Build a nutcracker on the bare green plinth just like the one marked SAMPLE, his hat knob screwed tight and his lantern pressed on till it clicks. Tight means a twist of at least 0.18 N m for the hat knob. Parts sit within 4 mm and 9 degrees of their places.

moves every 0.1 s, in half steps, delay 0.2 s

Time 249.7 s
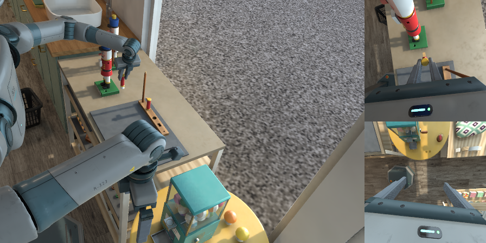C542 R494674350500600500533500406128e430607293 L452747596481593533586499550024e380682596

L449488544e449472513
L469492531
L485496517
hold
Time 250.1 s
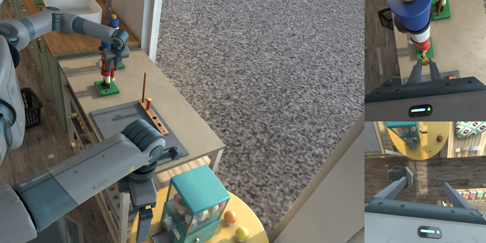C542 R494673350500600500533500406128e430606293 L436742608482593533586499550024e364675600

hold
hold
hold
hold
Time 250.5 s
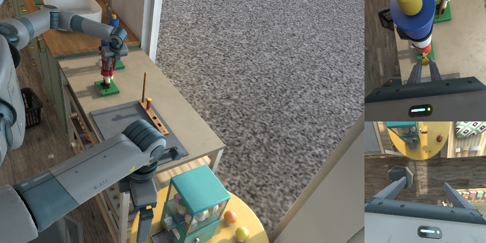C542 R494674350500600500533500406128e430606293 L434742610481593533586500550024e362675600

hold
L499498497
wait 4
L495498502499500502500
L494498504
